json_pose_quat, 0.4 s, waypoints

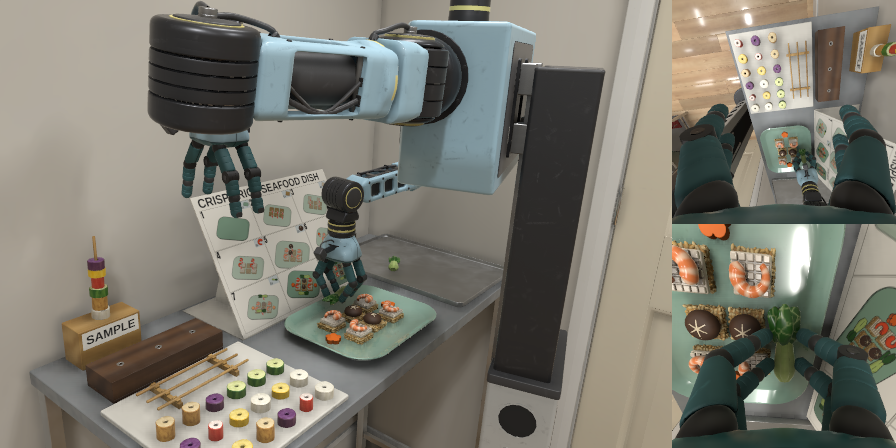R 301 -129 53, -1 -1 -100, 99 -14 -1, 23, tips 19 -19 131, 19 20 131, -19 19 131, -19 -18 130. L 342 241 345, 0 0 -100, 93 -36 0, 112, tips 19 66 131, 19 -66 131, -19 -66 131, -19 66 131. Base. Camera -134 899 560, 38 -87 -30, -91 -41 4
{"right": {"position": [0.301, -0.129, 0.053], "rotation": [0.000, -0.756, -0.655, 0.005], "gripper": 0.023, "thumb": [0.019, -0.019, 0.131], "index": [0.019, 0.020, 0.131], "middle": [-0.019, 0.019, 0.131], "ring": [-0.019, -0.018, 0.130]}, "left": {"position": [0.342, 0.241, 0.345], "rotation": [0.001, -0.825, -0.564, -0.001], "gripper": 0.112, "thumb": [0.019, 0.066, 0.131], "index": [0.019, -0.066, 0.131], "middle": [-0.019, -0.066, 0.131], "ring": [-0.019, 0.066, 0.131]}, "base": [0.000, 0.000, 0.000]}

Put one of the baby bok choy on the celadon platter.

{"right": {"position": [0.308, -0.118, 0.040], "rotation": [0.000, -0.781, -0.624, 0.000], "gripper": 0.008, "thumb": [0.019, -0.014, 0.130], "index": [0.019, 0.012, 0.128], "middle": [-0.019, 0.012, 0.129], "ring": [-0.019, -0.013, 0.128]}, "left": {"position": [0.341, 0.240, 0.346]}}
